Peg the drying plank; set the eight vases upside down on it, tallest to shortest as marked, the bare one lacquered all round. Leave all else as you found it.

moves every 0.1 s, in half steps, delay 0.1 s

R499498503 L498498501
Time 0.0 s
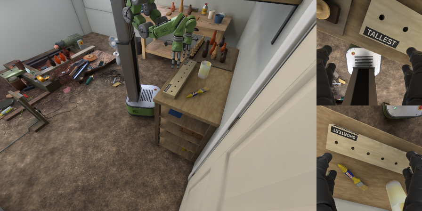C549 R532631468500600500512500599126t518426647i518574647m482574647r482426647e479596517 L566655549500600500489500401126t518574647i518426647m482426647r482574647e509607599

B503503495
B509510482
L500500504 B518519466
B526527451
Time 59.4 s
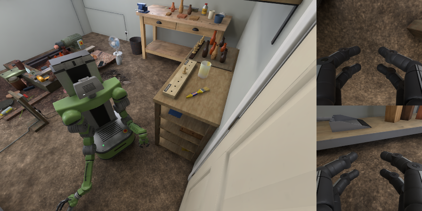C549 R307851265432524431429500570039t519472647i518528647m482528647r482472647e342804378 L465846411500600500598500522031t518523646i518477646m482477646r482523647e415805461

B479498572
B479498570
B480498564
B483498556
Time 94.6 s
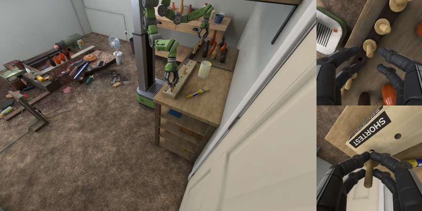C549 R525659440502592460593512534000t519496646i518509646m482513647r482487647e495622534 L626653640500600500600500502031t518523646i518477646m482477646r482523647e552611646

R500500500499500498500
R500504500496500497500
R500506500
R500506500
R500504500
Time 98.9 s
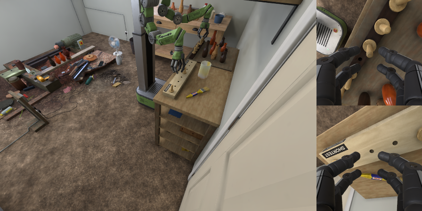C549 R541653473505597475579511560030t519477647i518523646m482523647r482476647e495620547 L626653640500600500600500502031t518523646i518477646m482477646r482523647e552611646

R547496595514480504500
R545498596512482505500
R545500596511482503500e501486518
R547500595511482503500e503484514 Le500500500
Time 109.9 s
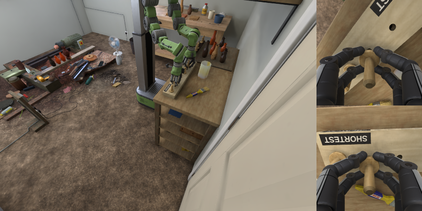C549 R534666451501600499549500587008t520490645i518514645m482515645r482484646e502608522 L567666509500600499598500519014t519514645i518484645m482487645r482513645e548605585

R499508503 L499510503i504531482m504526486r504471484
R499510503 L499510503500500500500i504531482m504526486r504471484
R498508501 L499510503i504531482m504526486r504471484
R498508501 L499508503i504531482m504526486r504471484
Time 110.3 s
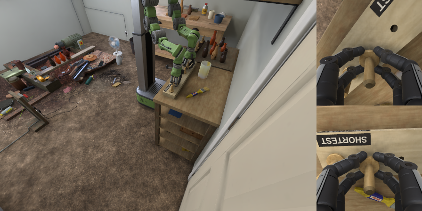C549 R534668451502600499549500587008t520490645i518514645m482515645r482484646e502609522 L567668510500600499598500519014t519514645i518484645m482487645r482513645e548605585

R499508503 L499508503i504531482m504526486r504471484
R500508504 L499508503i504531482m504526486r504471484
R499506503 L499506503i504531482m504526486r504471484
Li504531482m504526486r504471484
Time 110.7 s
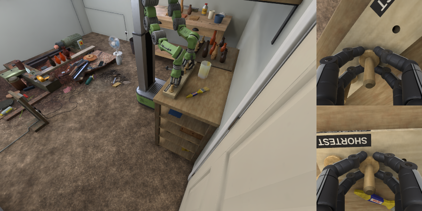C549 R534671451502600499549500587008t520490645i518514645m482515645r482484646e502610522 L567671510500600499598500519014t519514645i518484645m482487645r482513645e548605585

Li504531482m504526486r504471484
Rt498516492i500475487m500473486r500528486 Li504531482m504526486r504471484
Li504531482m504526486r504471484
R499500503t499513493i500478489m500476488r500525488 L499500503t499489495i502517493m502514494r502484493
R499502503t499503498i500490496m500488495r500512495 L499502503t500501500i500501500m500501500r500499500
Rt499490501i500505501m500503500r500497500 Li500499500m500499500r500501500
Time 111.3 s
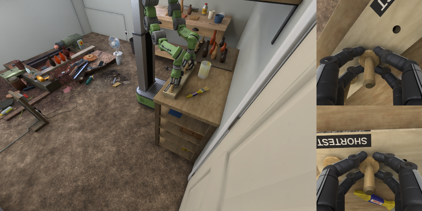C549 R534671450502600499549500587008t521490644i518514645m482515645r482484646e502610522 L567671509500600499598500519014t519515645i518484645m482487645r482513645e548605585

Rt499486502i500510502m500509501r500492501 Lt500501500i500499500m500499500r500501500
R499504503t498487502i500512502m500510501r500491501 Lt499501500i500499500m500499500r500501500
Rt498489502i500511502m500509501r500492501 Lt499502500i500498500m500498500r500502500
R497496504t498492502i500510502m500503501r500494501 L500496504t499507500i500494500m500493500r500508500
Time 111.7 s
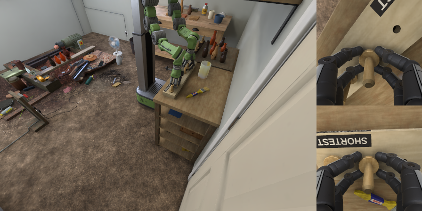C549 R534671450502600499549500587024t520479646i518519645m482522646r482478646e502610522 L567671509500600499598500519019t520517645i518482645m482484645r482515646e548605585

R497480504t498493502i500509502 L499480503t499509501i500492501m500491501r500510501
R499458503t500499500i500502500m500498499r500501499 L499458503m500492501r500509501
R500436504t501510498i500487497m500489497r500512497 L497438504t500502501i500499501m500496501r500504501
R500430509t501504499i500497499m500498500r500503500 L499432507t500499500i500503500m500503500r500496500
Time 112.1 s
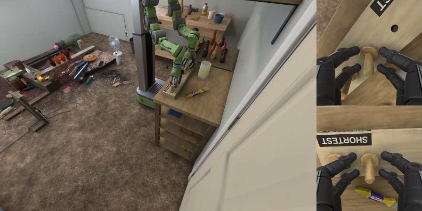C549 R534667450502600499549500587041t517471647i518528647m482525647r482473647e502609522 L567667509500600499598500519034t519525646i518475646m482476646r482524646e548605585

R506438515t500506498i500492498m500493498r500507498 L502438512t500490497i500515496m500516495r500484495
R515452531t500499500i500503501m500504501r500497501 L510448526t500499500i500502500m500502500r500497500
R525464553i500502501 L521460546t500501501i500498501m500497501r500504501
R535470574 L530468566
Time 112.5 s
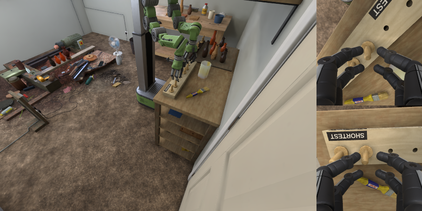C549 R536654454502600499549500587026t518478645i518520645m482519645r482480645e502605524 L568654512500600499598500519021t519520645i518483644m482484644r482516644e549603587

R542476591t500499501m500502501 L536474585m500496501
R546480598 L541478594
R547484600501498502500 L543482597i500499500
R546486598 L543486597
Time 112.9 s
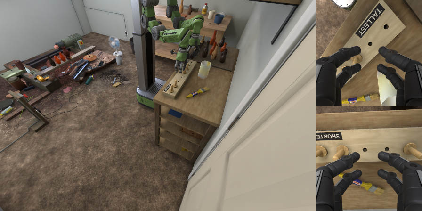C549 R545649472502600498549500587031t518476647i518523646m482523646r482477646e502605535 L576648528500600498598501519030t519523646i518477646m482477646r482523647e550607599

R548488597 L543488597504496500500
R549490599 L545488596504490500500
R547490600 L545490596503484501500
R547490600 L543492597503480501500
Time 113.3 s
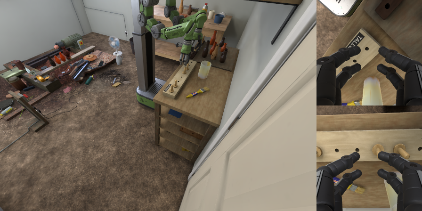C549 R555646493501600498548501588031t518476647i518523646m482523647r482477646e501606545 L586645549500600499597500523031t519523646i518477646m482477647r482523647e551608614

R546490598 L543492597502478499500
R546490598 L544492599502478499500
R546492598 L544496599503478501500
R546492598 L543498597503476501500
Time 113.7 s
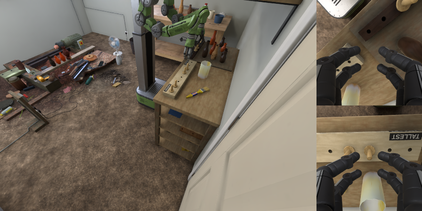C549 R566644514501600498548501588031t518476647i518523646m482523647r482477646e502607552 L595643570500600498593500538031t519523646i518477646m482477647r482523647e550608627

R546494598503500501500 L545500596503476501500
R544494599 L543502597503478501500
R543496597 L543504597502478499500
R543498597 L543504597503478498500
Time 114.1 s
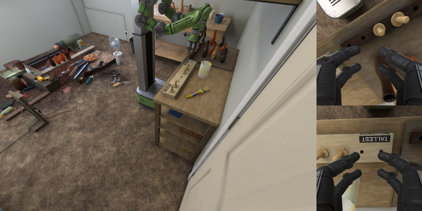C549 R576643536500600499548501588031t518476647i518523646m482523647r482477646e506607556 L605642591499600499585501553031t519523646i518477646m482477647r482523647e548607635

R544500599 L543506597503478498500
R544502599 L542508596502478499500
R543504597 L541512594503478501500
R543508597 L541514594503478501500e510488517
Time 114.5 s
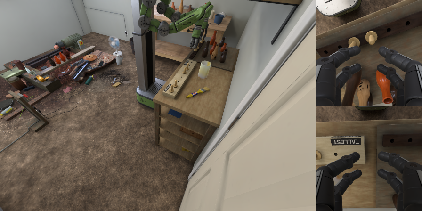C549 R586643558500600499548501588031t518476647i518523646m482523647r482477646e514608561 L615644612500600499575501567031t519523646i518477646m482477647r482523647e548608641

R542512596 L541516594502478499500
R542516596 L541518594502478499500
R541522594502498499500 L540520592502478499500
R538524589 L539520586502478499500e526506518
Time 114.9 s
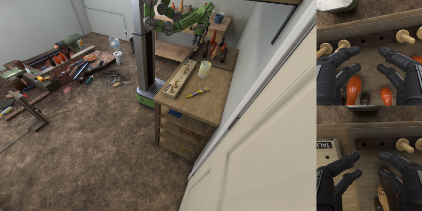C549 R596646579500600499548501588031t518476647i518523646m482523647r482477646e524610568 L624647632499600500562501578031t519523646i518477646m482477647r482524647e552608645

R533526580502500499500 L534520577502482499500
R526522563 L525514561502486499500
R517514543 L517508543501490497500
R508510523 L507506524501494497500
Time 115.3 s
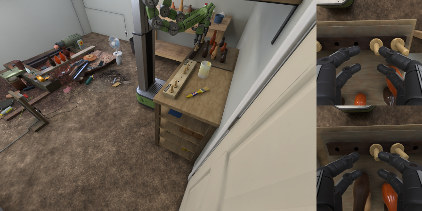C549 R604651597499600499548502588031t518476647i518523646m482523647r482477646e533612577 L632652650499600500551501586031t519523646i518477646m482477647r482524647e558609648

hold
R497498499502500499500
hold
hold
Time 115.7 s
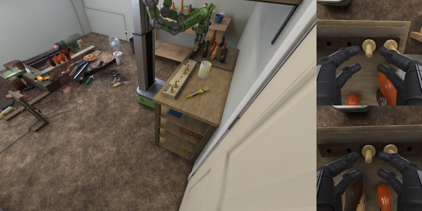C549 R605653600500600499548501588031t518476647i518523646m482523647r482477646e535612578 L633653653500600500549500587031t519523646i518477646m482477647r482524647e559610649

hold
hold
R497500495 L496498497
hold
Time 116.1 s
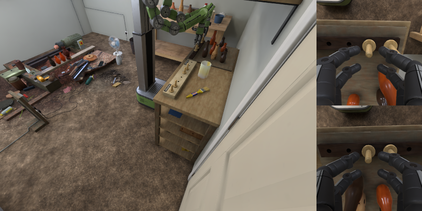C549 R605653600500600500548500588031t518476647i518523646m482523647r482477646e535612578 L634653653500600500549500587031t519523646i518477646m482477647r482524647e559610649

hold
hold
hold
R497512499 L499514498500498500500
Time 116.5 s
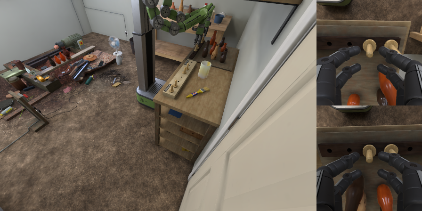C549 R605653600500600500548500588031t518476647i518523646m482523647r482477646e534612578 L633653652500600500549500587031t519523646i518477646m482477647r482524647e559610649

R497530499 L498530497
R497546499 L499546498
R497556499 L499556498
R497554499 L497554499
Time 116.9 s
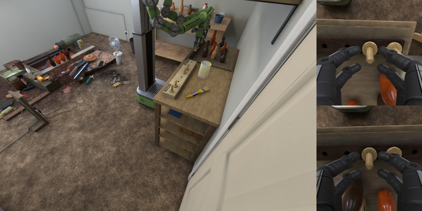C549 R605661600499600500548501588031t518476647i518523646m482523647r482477646e534615577 L634661652499600500548500588031t519523646i518477646m482477647r482524647e558613649

R497544499t500503500i500498500m500497500r500502500 L497542499t500498500i500502500m500503500r500497500
R496532500t500506500i500495500m500495500r500504500 L497532499t500495500i500505500m500505500r500495500
R496524500501500497500m500495500 L497524499
R497512499t500506500i500495500m500495500r500504500 L497512499502500499500t500495500i500505500m500505500r500495500
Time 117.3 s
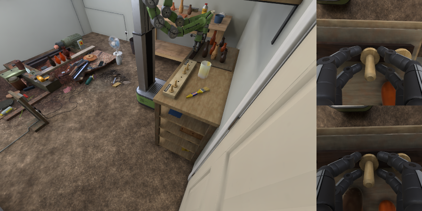C549 R605670600500600500548501588024t518480647i518520647m482520647r482479646e532619577 L634670652500600500548500588025t519520646i518479646m482480647r482520647e557618649

Ri500495500m500495500r500504500 Lt500495500i500505500m500505500r500495500
Rt500501500m500499500r500504500 Lt500499500i500501500m500501500r500499500
Rt500505498i500494498m500494498r500505499 Lt500492496i500512495m500512495r500488495
R497500499t500515494i500482492m500480492r500518493 Lt500485493i500523489m500523489r500477489
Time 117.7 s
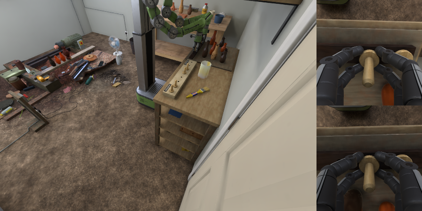C549 R605671600500600500548500588018t518483647i518517647m482518647r482482647e532620577 L634671652500600501548500588020t519518647i518482647m482482647r482518647e557619649

Rt500522489i500471485m500469484r500529485 Lt500479490i500530484m500530484r500470484
Rt500523489i500470484m500468483r500530484 Lt499485494i500522490m500522490r500478490
Rt499520490i500472486m500471485r500528486 Lm500520491
Rm500471485r500528486
